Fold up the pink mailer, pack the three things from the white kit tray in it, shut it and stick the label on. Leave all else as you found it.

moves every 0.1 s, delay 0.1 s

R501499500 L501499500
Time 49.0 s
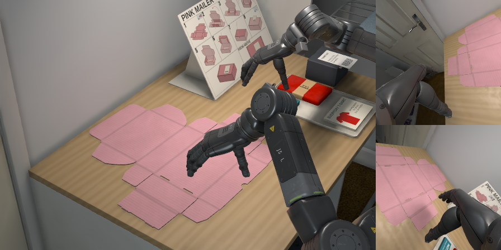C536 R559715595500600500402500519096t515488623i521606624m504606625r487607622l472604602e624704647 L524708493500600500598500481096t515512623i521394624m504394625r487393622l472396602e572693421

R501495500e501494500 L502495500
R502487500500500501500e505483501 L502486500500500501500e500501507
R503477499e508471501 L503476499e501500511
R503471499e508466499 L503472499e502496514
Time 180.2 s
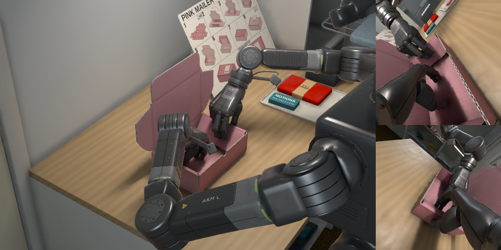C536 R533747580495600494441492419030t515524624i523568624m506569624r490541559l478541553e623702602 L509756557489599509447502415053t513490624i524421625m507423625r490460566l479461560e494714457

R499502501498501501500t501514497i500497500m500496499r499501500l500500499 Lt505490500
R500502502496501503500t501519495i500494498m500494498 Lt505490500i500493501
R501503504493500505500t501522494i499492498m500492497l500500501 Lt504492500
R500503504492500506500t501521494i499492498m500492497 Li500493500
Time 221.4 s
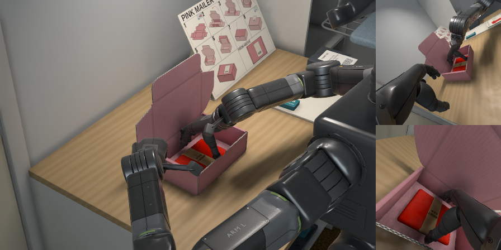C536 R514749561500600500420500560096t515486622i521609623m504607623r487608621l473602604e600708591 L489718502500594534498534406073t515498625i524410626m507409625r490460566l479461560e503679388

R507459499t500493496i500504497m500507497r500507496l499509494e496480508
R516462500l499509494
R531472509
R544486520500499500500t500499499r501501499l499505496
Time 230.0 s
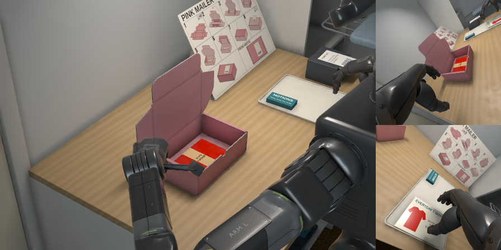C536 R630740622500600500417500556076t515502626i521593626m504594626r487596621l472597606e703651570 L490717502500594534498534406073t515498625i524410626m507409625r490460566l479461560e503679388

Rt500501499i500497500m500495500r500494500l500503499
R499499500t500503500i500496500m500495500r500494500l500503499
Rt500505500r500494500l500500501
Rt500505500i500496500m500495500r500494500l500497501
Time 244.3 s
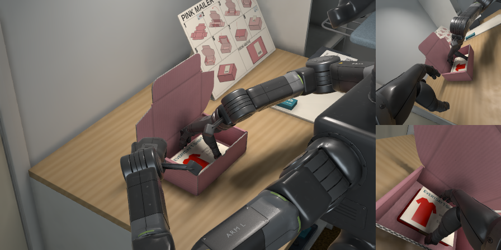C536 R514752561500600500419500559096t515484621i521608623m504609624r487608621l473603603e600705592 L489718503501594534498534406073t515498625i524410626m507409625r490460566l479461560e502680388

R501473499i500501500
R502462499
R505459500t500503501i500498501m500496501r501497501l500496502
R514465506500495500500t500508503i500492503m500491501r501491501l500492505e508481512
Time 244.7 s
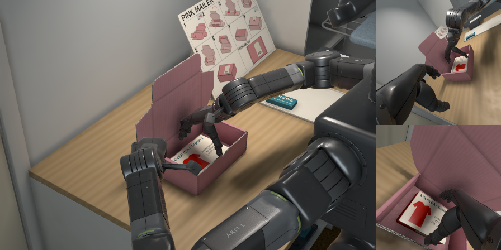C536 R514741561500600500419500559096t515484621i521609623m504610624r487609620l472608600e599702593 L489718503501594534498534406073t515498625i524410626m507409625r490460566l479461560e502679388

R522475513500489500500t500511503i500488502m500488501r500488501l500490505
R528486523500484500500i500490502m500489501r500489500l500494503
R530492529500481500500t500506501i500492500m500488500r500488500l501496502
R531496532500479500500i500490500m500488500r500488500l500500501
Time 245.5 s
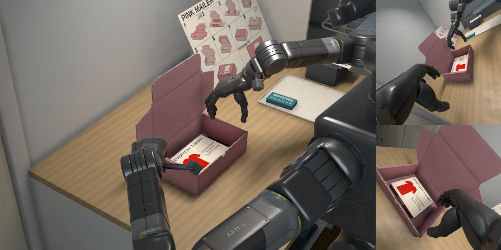C536 R534731580500600500402500519069t515503624i521586625m504587625r488586621l473593608e628692606 L489718503501594534498534406073t515498625i524410626m507409625r490460566l479461560e502679388

R531497532500479500500t500502500i500498500m500498500l500498501e542485502
R531497532500479500500t500504500l499500500
R530496532500479500500
R529496531500480500500i500499500
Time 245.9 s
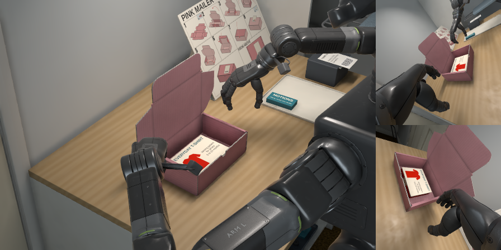C536 R546730593500600500400500490063t515506625i521584625m504584625r488586621l473586610e645687607 L489718503501594534498534406073t515498625i524410626m507409625r490460566l479461560e502680388

R529497531500480500500t500508500i500495500m500498500
R530497531500479500500t500502500i500501500m499500500l500504499
R530497532500479500500i500502500m500501500l500502499
R530498532500479500500m500501500l500498500
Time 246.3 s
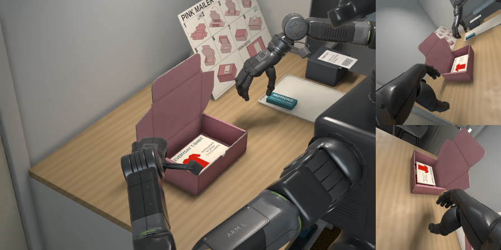C536 R557729605500600500407500464058t515511625i521583625m504584625r488586621l473587610e654685606 L489718503501594534498534406073t515498625i524410626m507409625r490460566l479461560e502680388

R528499533500479500500l499500499
R527500533500479500500
R525501533500479499500e489498503
R525501534501479499500l500501500
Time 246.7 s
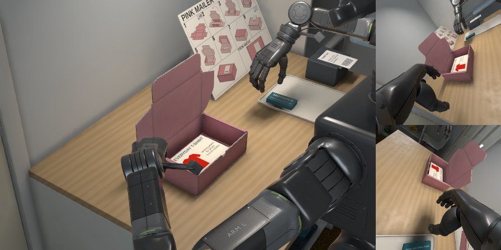C536 R568729619499600499421499439060t515509625i521585625m504584625r488586621l472586609e655685606 L489718503501594534498534406073t515498625i524410626m507409625r490460566l479461560e502680388

R526500535501479500500
R526501534501479500500
R525500532500481500500
R516499521500487499500
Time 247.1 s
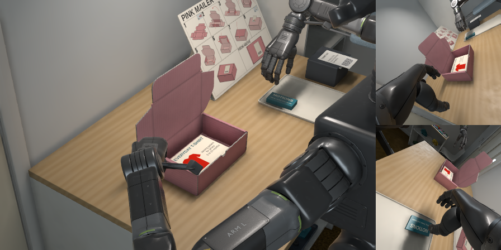C536 R578730633499600499441499419060t515509625i521585625m504584625r488586621l472587609e649685607 L489718503501594534498534406073t515498625i524410626m507409625r490460566l479461560e502680388

hold
hold
R500499499501500500500
hold
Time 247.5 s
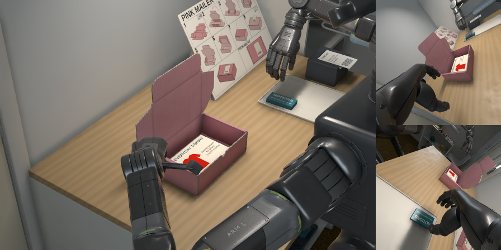C536 R581730636500600499448499415060t515509625i521585625m504584625r488586621l472587609e645684608 L489718503501594534498534406073t515498625i524410626m507409625r490460566l479461560e502680388

hold
R500522501
R500544501
R501552501499501500500
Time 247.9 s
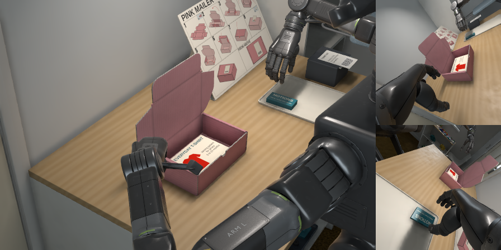C536 R581735637500600499448500415060t515509625i521585625m504584625r488586621l472587609e645685607 L489718503501594534498534406073t515498625i524410626m507409625r490460566l479461560e502680388

R501544501e494514497
R500534501
R500526500
R500515499
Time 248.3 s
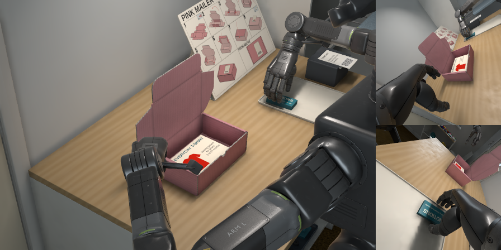C536 R581752637500600498447499415060t515509625i521585625m504584625r488586621l472587609e642692606 L489718503501594534498534406073t515498625i524410626m507409625r490460566l479461560e502679388

hold
hold
Rt500502500i500497500m500497500r500497500l500497500
Rt500505500i500495500m500495500r500495500l500495500
Ri500495500m500495500r500495500
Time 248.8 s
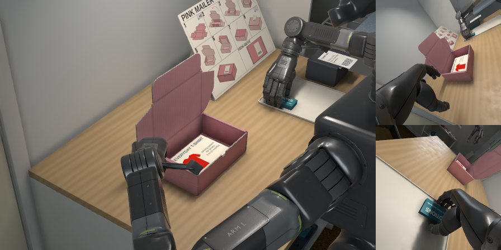C536 R580754637500600499447499415058t515510625i521583625m504583625r488584621l473585609e641693606 L489718503501594534498534406073t515498625i524410626m507409625r490460566l479461560e502679388

Rt500504500i500495500m500495500r500495500l500496500
Rt500504500i500495500m500495500r500495500l500495500
Rt500504500i500495500m500495500r500495500l500495500
Rt500504500i500495500m500495500r500495500l500495500
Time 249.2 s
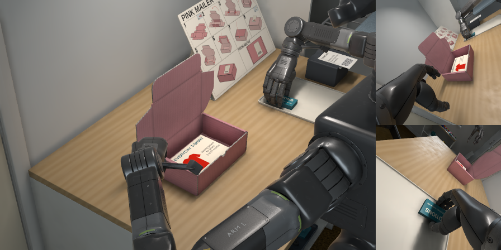C536 R580754637500600499447499415046t515515625i521577625m504576625r488577621l473579609e641693606 L489718503501594534498534406073t515498625i524410626m507409625r490460566l479461560e502679388

Rt500504500i500495500m500495500r500495500l500495500
Rt500501500i500499500m500499500r500494500l500495500
Rt500506499i500499500
Rt500511498i500497499m500499499r500499500
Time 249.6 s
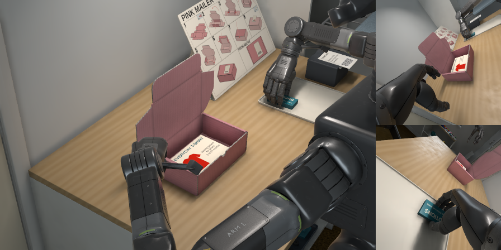C536 R580754637500600499447499415043t516516625i521574626m504573626r488572622l473573609e641693606 L489718503501594534498534406073t515498625i524410626m507409625r490460566l479461560e502679388

Rt500513498i500495499m500498499r500499500
hold
Rt499512498i500493499m500496499l500498500
hold
R501494499
R501488499r500497499
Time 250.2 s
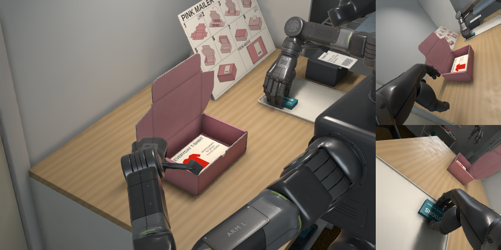C536 R580754637500600499447499415040t516518624i521574625m504573625r487573622l473571609e641693606 L489718503501594534498534406073t515498625i524410626m507409625r490460566l479461560e502679388

R500479500
R500472500
R500463500
R501460499
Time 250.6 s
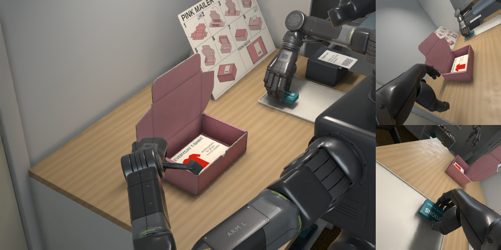C536 R581748637500600499447499415040t516518624i521573625m504573625r487572622l473570609e642691606 L489718503501594534498534406073t515498625i524410626m507409625r490460566l479461560e502679388

R500471499
R500488499
hold
hold
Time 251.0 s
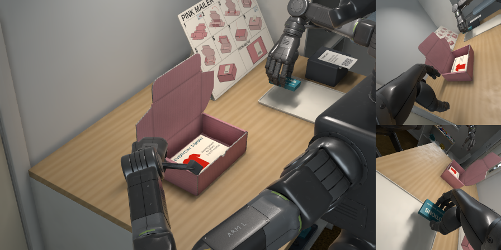C536 R581737637500600499447499415040t516518624i521573625m504573625r487572622l473570609e644687607 L489718503501594534498534406073t515498625i524410626m507409625r490460566l479461560e502679388

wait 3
R501498499
hold
hold
R501499499
hold
hold
R491495487500507500500e512497499
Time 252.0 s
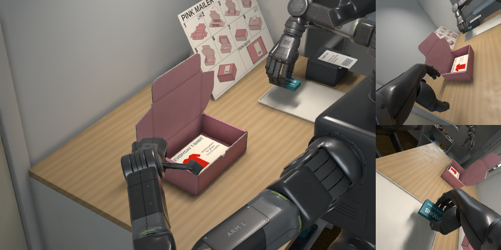C536 R581737637500600499447499415040t516518624i521573625m504573625r487572622l473570609e644687607 L489718503501594534498534406073t515498625i524410626m507409625r490460566l479461560e502679388

R482491474500515500500e522496498
R477488466500520500500e526496496
R477487465500520501500
R476488465500520501500
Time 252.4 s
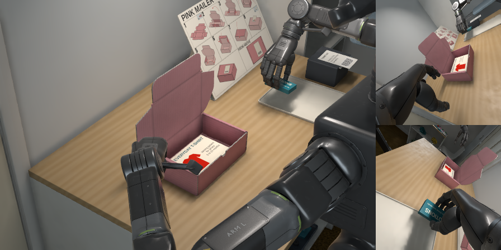C536 R575735629500600499434499425040t516518624i521573625m504573625r487572622l473570609e650686606 L489718503501594534498534406073t515498625i524410626m507409625r490460566l479461560e502680388

R476489465500520500500
R476489466500520500500
R475489467500520500500
R474494467499520501500
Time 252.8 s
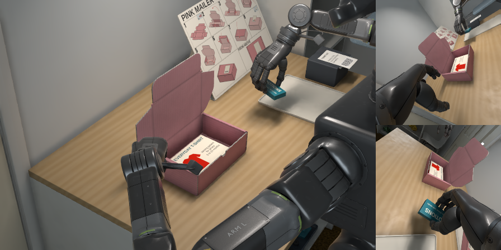C536 R566730615500600500416500446040t516518624i521573625m504573625r487572622l473570609e656685605 L489718503501594534498534406073t515498625i524410626m507409625r490460566l479461560e502679388

R472498468499520501500e494498502
R471501468499520500500
R470501468500520500500
R471502468500520500500
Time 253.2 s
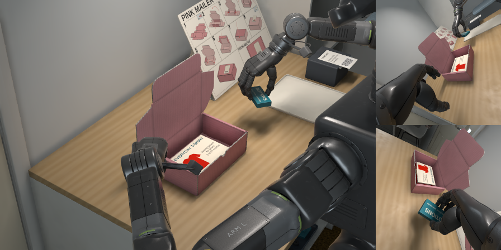C536 R553729601500600499404500473040t516518624i521573625m504573625r487572622l473570609e652685606 L489718503501594534498534406073t515498625i524410626m507409625r490460566l479461560e502680388

R471502469500520500500
R471502469500521500500
R471502469500521500500
R470501468500521500500
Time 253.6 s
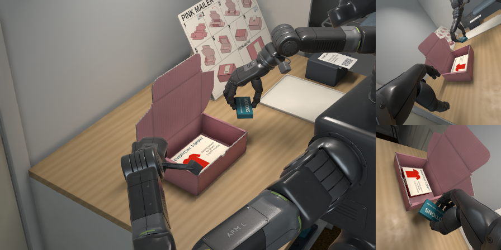C536 R543730590500600500400500497040t516518624i521573625m504573625r487572622l473570609e644687607 L489718503501594534498534406073t515498625i524410626m507409625r490460566l479461560e502680388

R471501469500520500500e455508498
R471501470500520501500
R471502469500520500500
R471501469500520500500
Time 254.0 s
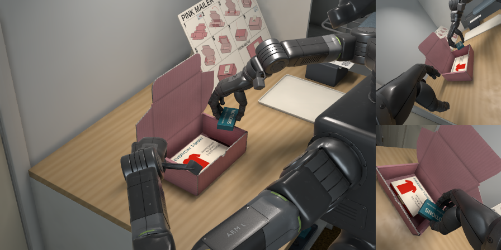C536 R532731577500600500403500525040t516518624i521573625m504573625r487572622l473570609e626691606 L489718503501594534498534406073t515498625i524410626m507409625r490460566l479461560e502680388

R471502469500520500500
R472502469500520500500
R474502471500519500500e449504477
R483500481500513500500
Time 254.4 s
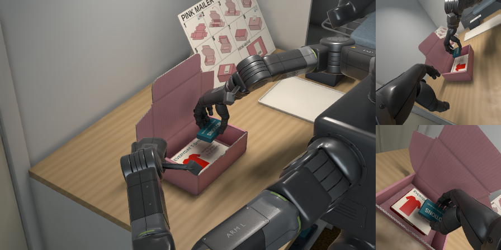C536 R520733565500600500413500550040t516518624i521573625m504573625r487572622l473570609e605695599 L489718503501594534498534406073t515498625i524410626m507409625r490460566l479461560e502680388

hold
hold
hold
hold
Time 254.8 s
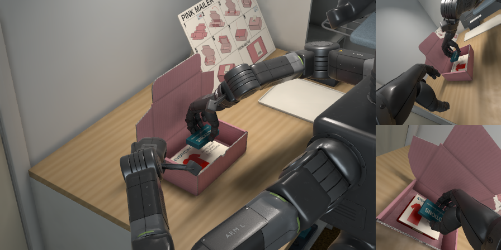C536 R515733560500600500420500560040t516518624i521573625m504573625r487572622l473570609e597695595 L489718503501594534498534406073t515498625i524410626m507409625r490460566l479461560e502680388

R501499499
R500500500
R495508504
R491517508
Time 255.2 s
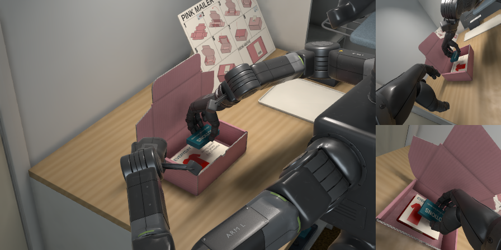C536 R515733560500600500420500560040t516518624i521573625m504573625r487572622l473570609e597695595 L489718503501594534498534406073t515498625i524410626m507409625r490460566l479461560e502680388

R492526507
R497529503
R501525500
R502518500t499509499i499495499m500498500r501498499
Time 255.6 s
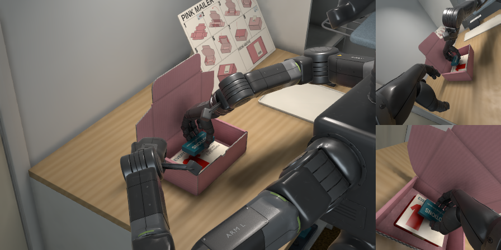C536 R512742562501600500420501559040t516518624i521573625m504573625r487572622l473570609e597699593 L489718503501594534498534406073t515498625i524410626m507409625r490460566l479461560e502680388

Rt500503500i500498500m500499500r500499500
R501503500t500499500i500501500m500501500r500501500l500501500
Rt500499500i500502500r500502500l500502500
R501499500t500499500i500502500m500502500r500502500l500503500
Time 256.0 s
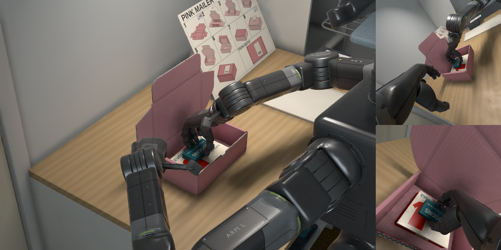C536 R512747562500600500420501559042t516517625i521574625m504574625r487573622l473570609e598702593 L489718503501594534498534406073t515498625i524410626m507409625r490460566l479461560e502680388

Rt500498500i500502500m500503500r500503500l500503500
Rt500496500i500504500m500504500r500504500l500504500
Rt500497500m500504500r500506500l500505500
Rt500499500r500504500l500508500
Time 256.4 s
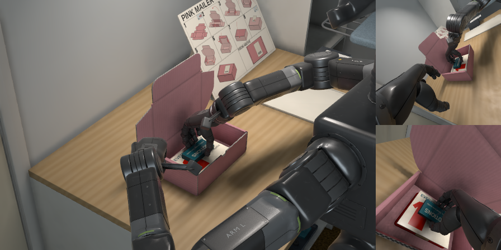C536 R512747562500600500420501559048t516514625i521577625m504577625r487576621l473574609e598702593 L489718503501594534498534406073t515498625i524410626m507409625r490460566l479461560e502680388

Rl500507500
R502497500
R502488500
R503476499e497487504
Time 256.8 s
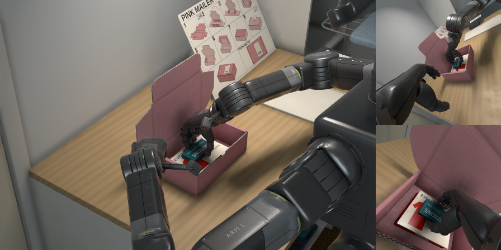C536 R512747562500600500420501560051t515513625i521579625m504580625r487580621l473582609e598702593 L489718503501594534498534406073t515498625i524410626m507409625r490460566l479461560e502680388

R508466495e497482505
R513462492501500501500t500498500i500503500m500503500r500503500l500502500
R516467491504500506500t500493500i500508500m500508500r500508500l500508500
R516476493508500510500t500487500i500513500m500513500r500513500l500509499
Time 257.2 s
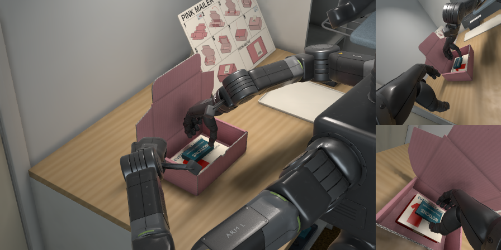C536 R515736561500600500420500560052t515513625i521580625m504580625r487581621l473583609e597696595 L489718503501594534498534406073t515498625i524410626m507409625r490460566l479461560e502679388

R517481495511500514500t500484500i500514500m500516500r500516500l500511497
R516482496511500515500t500483499i500514500m500517500r500517500l500512495
R516482495511500515500t500485498i500515498m500515499r500512499l500510495
R515484496510500513500r500508499e506497504
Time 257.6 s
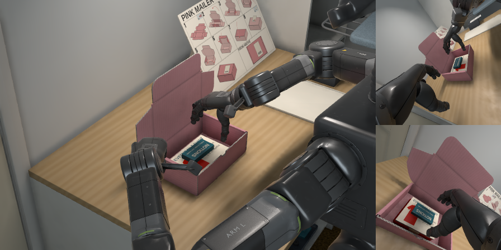C536 R521726559480597514422475558093t515493624i521600626m504601626r487602622l473599605e602696597 L489718503501594534498534406073t515498625i524410626m507409625r490460566l479461560e502680388

R511489497507500509500r500505499l499505497
R505495499r500503500
hold
hold
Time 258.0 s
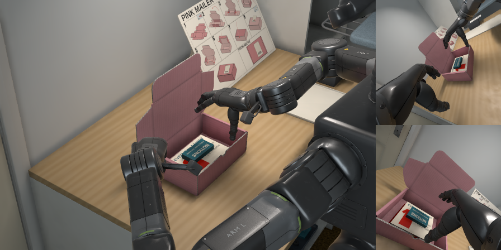C536 R524722558470593522426462555096t516487623i521607624m504607625r487608621l473602603e603695598 L489718503501594534498534406073t515498625i524410626m507409625r490460566l479461560e502680388

hold
hold
R502499501
hold
hold
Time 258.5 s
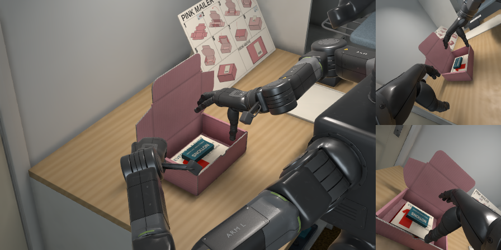C536 R524722558470593522425463555096t516486622i521607624m504608625r487608621l473603603e603695598 L489718503501594534498534406073t515498625i524410626m507409625r490460566l479461560e502680388

R501499501
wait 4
Rt500501500i500499500m500499500
Rm500499501r500499500
Rl499502499
Rr500499501
hold
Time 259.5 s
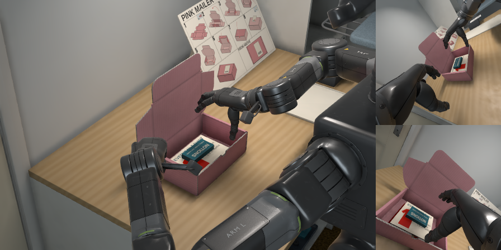C536 R524722558470593522425463555096t516487623i521606624m504607625r487607621l472604603e603695598 L489718503501594534498534406073t515498625i524410626m507409625r490460566l479461560e502680388

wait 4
Li500498500
Lt500504500i499494500m499497500r500501505l500500501
Lt500510499i498492500m498491500r499495531l502504516
Lt500513499i498488499m498487500r496465553l499486542
Lt500511498i498493499m498488500r496439546l493451545
